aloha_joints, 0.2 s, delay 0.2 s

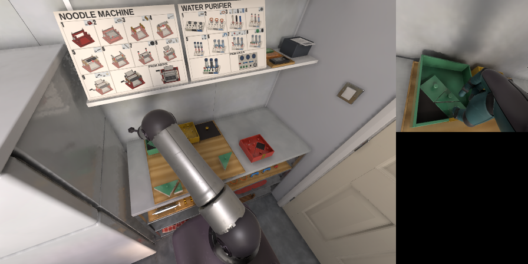R joints -23 65 -5 70 -50 30 94, 703 158 922, 1 3 -100, 86 -50 -1, 12, tips 15 27 125, 15 66 126, 6 43 73, -9 40 65, -22 39 59. Torso joints 812. Base. Camera 19 128 1697, 63 -23 -74, -34 -94 0
[-0.400, 1.133, -0.088, 1.216, -0.881, 0.518, 1.642, 0.13, 0.015, 0.027, 0.125, 0.015, 0.066, 0.126, 0.006, 0.043, 0.073, -0.009, 0.040, 0.065, -0.022, 0.039, 0.059, 0.812, 0.000, 0.000, 0.000]

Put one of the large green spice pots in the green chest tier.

[-0.890, 1.035, -0.557, 1.768, -0.992, 0.140, 2.400, 0.12, 0.015, 0.027, 0.125, 0.015, 0.066, 0.126, 0.006, 0.043, 0.073, -0.010, 0.040, 0.066, -0.021, 0.039, 0.059, 0.812, 0.000, 0.000, 0.000]
